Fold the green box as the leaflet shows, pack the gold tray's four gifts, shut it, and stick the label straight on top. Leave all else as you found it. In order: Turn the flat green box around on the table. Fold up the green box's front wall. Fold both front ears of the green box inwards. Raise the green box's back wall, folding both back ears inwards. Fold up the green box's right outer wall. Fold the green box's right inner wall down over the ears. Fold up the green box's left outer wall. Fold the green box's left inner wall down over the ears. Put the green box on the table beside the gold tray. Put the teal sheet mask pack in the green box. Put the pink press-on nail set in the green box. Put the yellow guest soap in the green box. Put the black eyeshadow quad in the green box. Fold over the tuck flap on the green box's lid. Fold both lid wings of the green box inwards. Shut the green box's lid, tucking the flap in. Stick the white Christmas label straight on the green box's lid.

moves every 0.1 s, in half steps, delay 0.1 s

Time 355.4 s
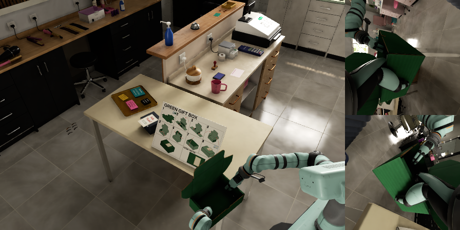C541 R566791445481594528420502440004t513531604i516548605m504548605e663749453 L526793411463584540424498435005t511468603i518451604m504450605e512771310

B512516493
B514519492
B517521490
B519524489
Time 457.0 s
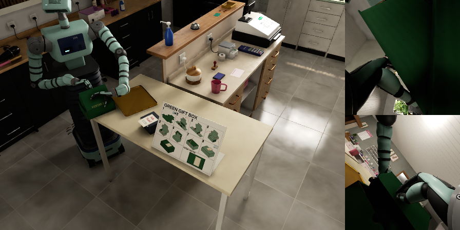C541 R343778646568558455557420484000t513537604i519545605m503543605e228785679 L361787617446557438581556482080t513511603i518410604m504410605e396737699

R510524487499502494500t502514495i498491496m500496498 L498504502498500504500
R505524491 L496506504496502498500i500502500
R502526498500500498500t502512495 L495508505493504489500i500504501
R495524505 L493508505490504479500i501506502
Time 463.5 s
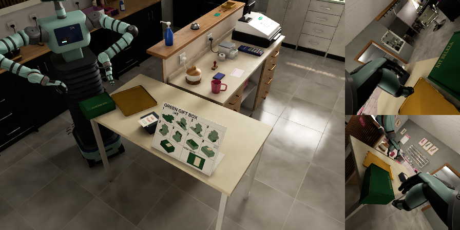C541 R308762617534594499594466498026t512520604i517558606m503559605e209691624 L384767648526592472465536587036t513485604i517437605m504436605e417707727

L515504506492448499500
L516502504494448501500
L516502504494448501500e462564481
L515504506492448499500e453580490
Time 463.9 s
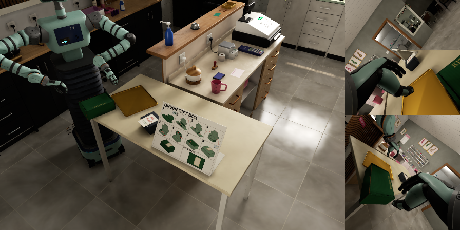C541 R308762617534594499594466498026t512520604i517558606m503559605e209691624 L388768649534592479434539565036t513485604i517437605m504437605e411720724

L516502504492448499500e435602502
L516502504492448501500e419610506
L515502506492448501500e407600503
L515504508494452499500e406582497
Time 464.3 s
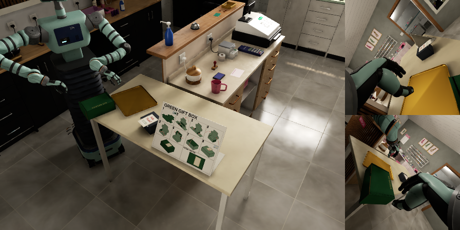C541 R308762617534594499594466498026t512520604i517558606m503559605e209691624 L391769650539591489414540532036t513485604i517437605m504437605e398740723

L511504507496464500500e424554495
L507502505498478500500e448530494
L506500503498490498500e474512497
L504498502498496498500
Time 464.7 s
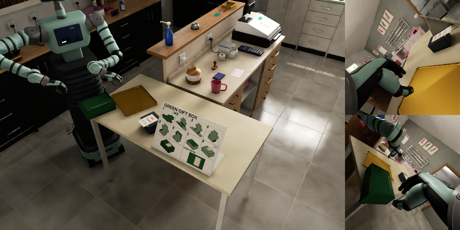C541 R307762617534594499594466498026t512520604i517558606m503559605e209691624 L394770651540592498408540507036t513485604i517437605m504437605e381753723

L502498504
hold
hold
hold
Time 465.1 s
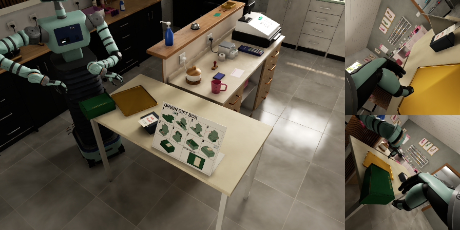C541 R308762617534594499594466498026t512520604i517558606m503559605e209691624 L394771651540591498409540505036t513485604i517437605m504437605e380754723

R502496504
hold
R504496504
hold
hold
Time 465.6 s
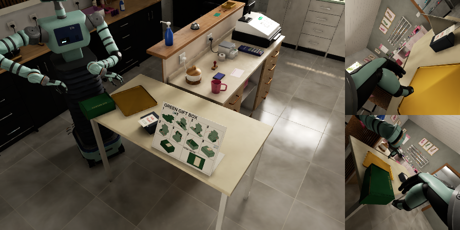C541 R308762617534594499594466498026t512520604i517558606m503559605e209691624 L394771651540591498409541505036t513485604i517437605m504437605e380754723

hold
B500498501
B501494503
B503487507
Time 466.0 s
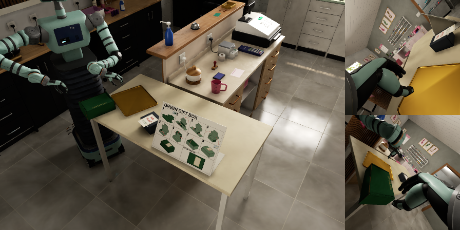C541 R308762617534594499594466498026t512520604i517558606m503559605e209691624 L394771651540591498409540504036t513485604i517437605m504437605e380754723

B505480511
B506474514
B507467517
R494498499 B509461520
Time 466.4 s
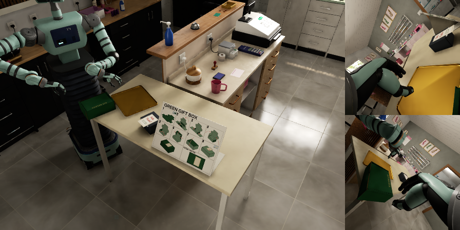C541 R306762611534594500594466501026t512520604i517558606m503559605e207691616 L391771648540592499408540501036t513485604i517437605m504437605e375754719

B511456523
B512451526
B513446529
B514442531
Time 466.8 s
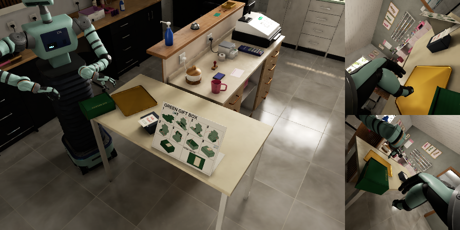C541 R300762597534594503594466508026t512520604i517558606m503559605e202691595 L382771640540591502409540494036t513485604i517437605m504437605e362754710

B515439533
B516436534
B517433535
B517432536
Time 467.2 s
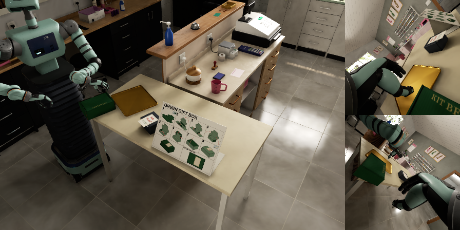C541 R294762577534594507592466518026t512520604i517558606m503559605e197691566 L372771628540591506410541485036t513485604i517437605m504437605e345754696

B517431537
B517431537
B517431537
B517433536
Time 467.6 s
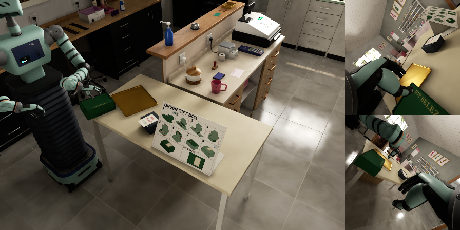C541 R291762554533594510590466528026t512520604i517558606m503559605e195691533 L362771613539591511412541475036t513485604i517437605m504437605e328754679

B517434535
B516437533
B515440532
L500498504 B514444530
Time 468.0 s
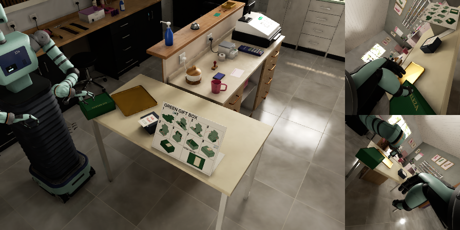C541 R290762532531594514586466537026t512520604i517558606m503559605e197691500 L354771598538591515415541466036t513485604i517437605m504437605e313754660

B512447528
B511452525
B510458522
B509464519
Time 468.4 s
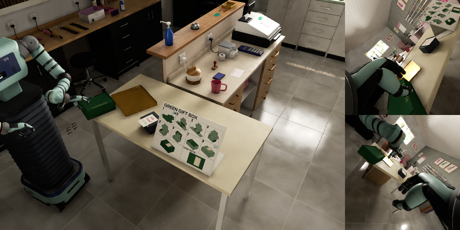C541 R291762515530594516583466545026t512520604i517558606m503559605e201692475 L349771587536591518418541459036t513485604i517437605m504437605e303754644

B507469517
B506476513
B504483509
B502489506
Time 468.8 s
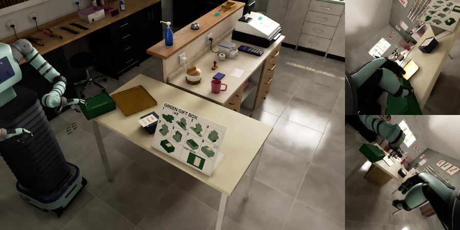C541 R292762505529594518581466548026t512520604i517558606m503559605e205692460 L347771580536591520420541455036t513485604i517437605m504437605e298754634

B501495503
B505498502
B512497505
B521494509
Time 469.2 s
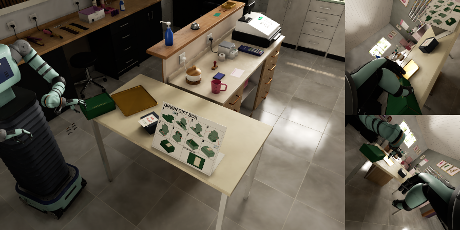C541 R293762504529594518580466549026t512520604i517558606m503559605e206692456 L347770579536591520421541454036t513485604i517437605m504437605e297754632

B531491513
B539489516
B546487520
B551486522
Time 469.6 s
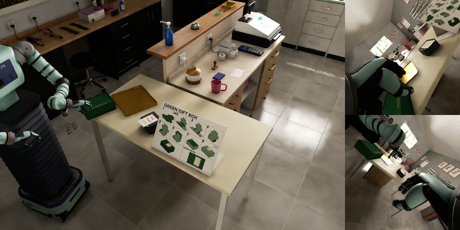C541 R309762498528594519578466553026t512520604i517558606m503559605e222692448 L360770575535591521423541451036t513485604i517437605m504437605e306753626

B556485524
B560484526
B563483527
B564482527
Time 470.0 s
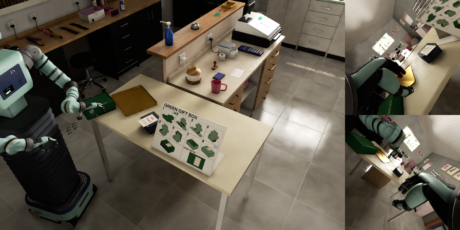C541 R336762489527594521574466558026t512520604i517558606m503559605e252692432 L381771569533591524427541445036t513485604i517437605m504437605e323754617

B565482528
B563483527
B560484526
B557484524
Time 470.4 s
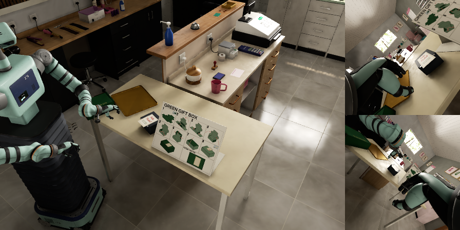C541 R368762480525594524569466564026t512520604i517558606m503559605e288692418 L406771564530591527432541439036t513485604i517437605m504437605e343754607

B551485522
B545487519
B538490516
B530492513
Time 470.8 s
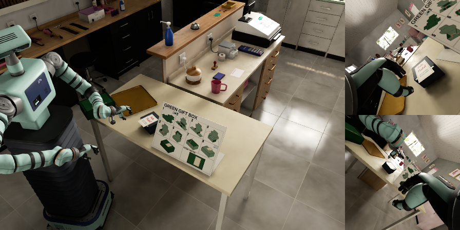C541 R393762475523594525564466569026t512520604i517558606m503559605e318691408 L425771562529591529436540435036t513485604i517437605m504437605e360754601

B521494510
B513496506
hold
hold
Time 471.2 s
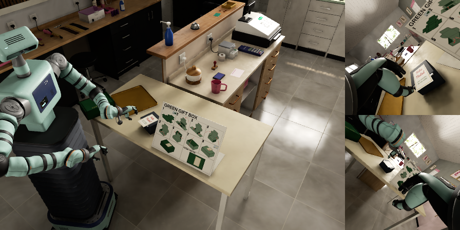C541 R402762474522594526562466570026t512520604i517558606m503559605e332691404 L432771562528591529437540433036t513485604i517437605m504437605e367754598

L494510503507504493500 B500500500
L496528504514508484500e502498514
L500548502523512475500e494502515
L500562502528516467500e490506513
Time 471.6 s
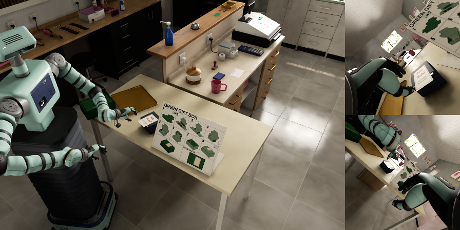C541 R401762475523594526562466570026t512520604i517558606m503559605e332692404 L431775563537586535439551439036t513485604i517437605m504437605e368754600

L498566504530518465500e488510503
L499564510530516465500e483514490
L512556518526510467500e487512476
L525546525519506472500e492508469
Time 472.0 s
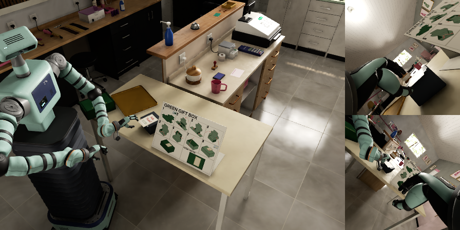C541 R402762475523594526562466570026t512520604i517558606m503559605e333692404 L433789564561563547450578461036t513485604i517437605m504437605e365756600

L533526528512502485500e500500482
L535508528
L527498523500500500500
L518496518t500497500i500502500m500503500
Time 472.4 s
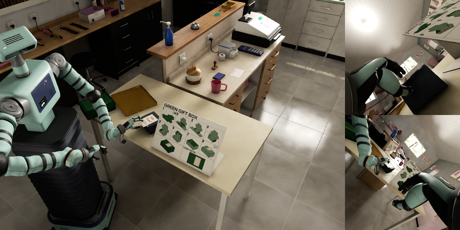C541 R402762475523594526562466570026t512520604i517558606m503559605e333692404 L441794570568553551458585469036t513485604i517437605m504437605e365756596

L507496511t500495500i500504500m500505500
L500496504t500495500i500504500m500505500
Lt500495500i500504500m500505500
Lt500496500i500504500m500505500
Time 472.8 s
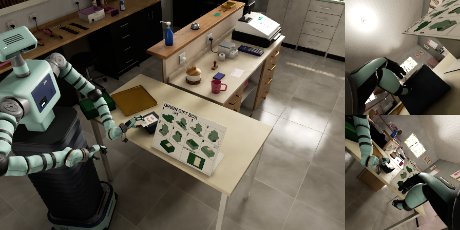C541 R402762475523594526562466570026t512520604i517558606m503559605e332692404 L442794572568553551458585468027t513481605i517440605m504441605e366755597

Lt500496500i500504500m500505500
Lt500496500i500504500m500505500
Lt500496500i500504500m500505500
Lt500496500i500504500m500505500
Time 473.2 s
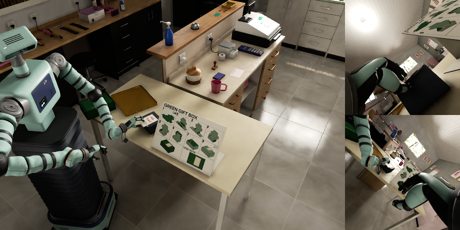C541 R402762475523594526562466570026t512520604i517558606m503559605e333692404 L442794571568553551458585468017t513476605i517445605m504448605e366755597

Lt500495500i500504500m500505500
Lt500495500i500504500m500505500
Lt500495500i500504500m500505500
Lt500495500i500505500m500505500
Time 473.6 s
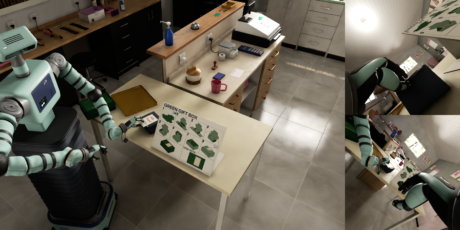C541 R402762475523594526562466570026t512520604i517558606m503559605e333692404 L442794571568553551458585468006t513471605i517450605m504454605e366755597

Lt500495500i500505500m500501500
Lt500494499i500505500
Lt500497499m500503499
Lt500494498i500503499m500505498
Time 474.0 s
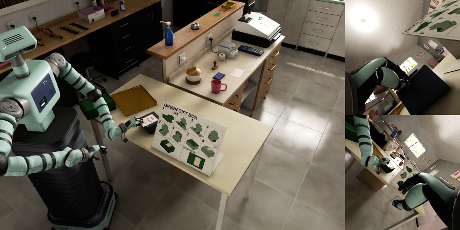C541 R402762475523594526562466570026t512520604i517558606m503559605e333692404 L442794571568553551458585468001t513468605i517454606m504454606e366755597

Lt501491497i500505497m500507497
Lt501488496i500506497
hold
Lt501491496m501507496
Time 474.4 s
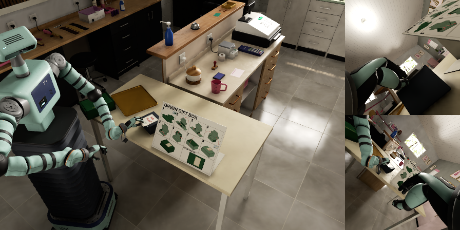C541 R402762475523594526562466570026t512520604i517558606m503559605e333692404 L442793571568553551458585469000t513466604i518455605m503454606e366755597

Li499506497
Lt501491497
Lm500507497
L500496502
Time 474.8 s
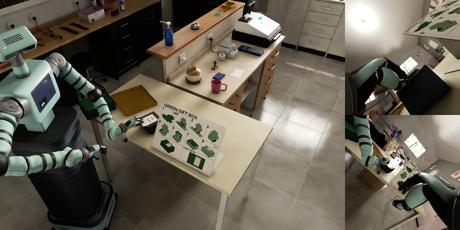C541 R402762475523594526562466570026t512520604i517558606m503559605e333692404 L442793571568552551458585469000t513465604i518455605m504454606e366755597

L500490502
L500482504
L500474504
L500468504
